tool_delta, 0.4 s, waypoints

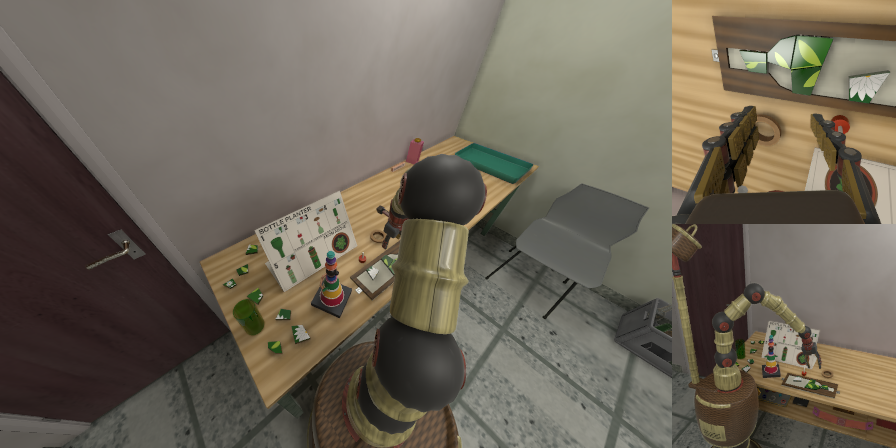R 238 736 644, 7 95 31, -69 27 -67, 64. Base. Camera 891, 0 70 71, 100 0 0

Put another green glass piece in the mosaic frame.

R433497380516485494508 B500500500
